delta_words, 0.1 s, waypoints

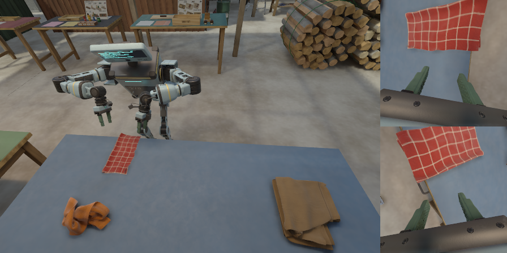R -597 803 830, 5 89 -45, -23 -43 -87, 61. L -339 798 759, -25 89 -37, 25 43 87, 61. Base. Camera 1736, -3 72 69, 100 4 0

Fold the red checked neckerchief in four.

R right 11 down 5 away 7 tipnear 3 ccw 3 L left 8 down 7 away 22 tipaway 0 B500500500
